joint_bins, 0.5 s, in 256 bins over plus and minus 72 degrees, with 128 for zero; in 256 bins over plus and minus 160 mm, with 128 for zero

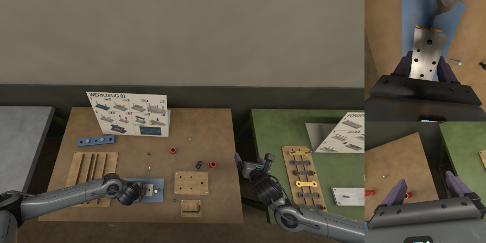R joints 9 73 -82 135 47 -58 -126, 311 -302 236, 62 -10 -78, -15 -99 1, 94. L joints 22 53 -87 112 -40 -53 31, 169 217 62, 1 0 -100, 100 -2 1, 58. Torso joints 723. Base. Head 0 69. Camera 216 0 950, 36 0 -93, 0 -100 0

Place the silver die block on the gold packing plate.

128 128 128 128 128 128 128 255 128 128 128 127 129 128 127 130 128 128 128 128 128 128
